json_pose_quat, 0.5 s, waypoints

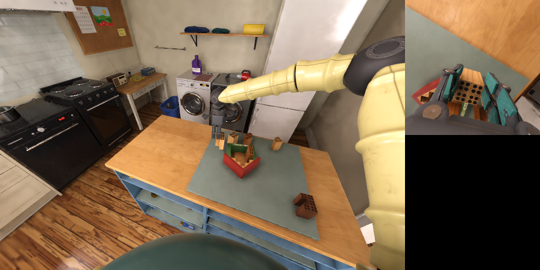R 758 108 181, 0 0 -100, 99 12 0, 50. Base. Camera 132 24 698, 74 20 -65, 26 -97 0
{"arm": {"position": [0.758, 0.108, 0.181], "rotation": [0.001, 0.662, 0.750, 0.003], "gripper": 0.050}, "base": [0.000, 0.000, 0.000]}

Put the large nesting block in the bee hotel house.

{"arm": {"position": [0.757, -0.044, 0.193], "rotation": [-0.002, 0.665, 0.747, 0.000], "gripper": 0.040}, "base": [0.000, 0.000, 0.001]}
